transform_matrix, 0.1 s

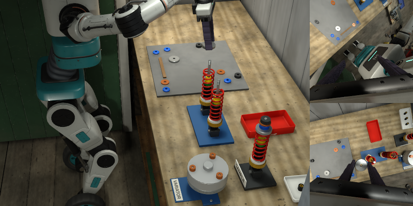R 520 -341 292, 16 -6 -99, -40 -92 -1, 49. L 276 92 466, -28 -31 -91, -51 -76 42, 128. Base. Camera 76 -1685 1124, 14 77 -62, 98 -18 -1
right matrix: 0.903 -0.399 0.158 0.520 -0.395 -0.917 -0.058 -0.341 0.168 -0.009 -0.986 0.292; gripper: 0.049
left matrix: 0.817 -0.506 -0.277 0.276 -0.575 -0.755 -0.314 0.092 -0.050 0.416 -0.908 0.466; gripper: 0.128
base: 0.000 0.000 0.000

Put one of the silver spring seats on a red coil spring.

right matrix: 0.878 -0.454 0.152 0.517 -0.448 -0.891 -0.076 -0.391 0.170 -0.001 -0.985 0.305; gripper: 0.039
left matrix: 0.817 -0.507 -0.277 0.276 -0.575 -0.756 -0.314 0.092 -0.050 0.415 -0.908 0.466
